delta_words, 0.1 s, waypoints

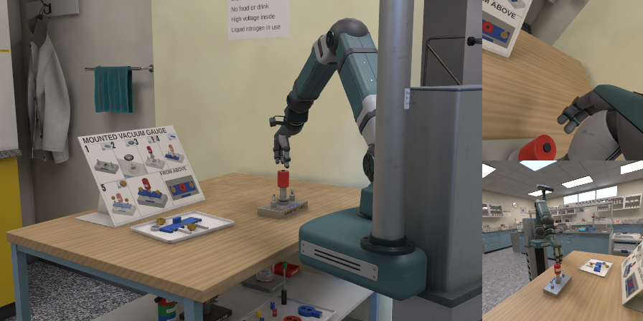R 132 286 1694, 1 100 3, -26 -2 97, 54, tips 15 12 125, 20 83 126, 4 78 124. Base. Camera 455, 0 16 99, 100 1 0

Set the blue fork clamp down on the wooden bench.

R right 0 tipaway 0 open 10t500480499i495520498m502466460
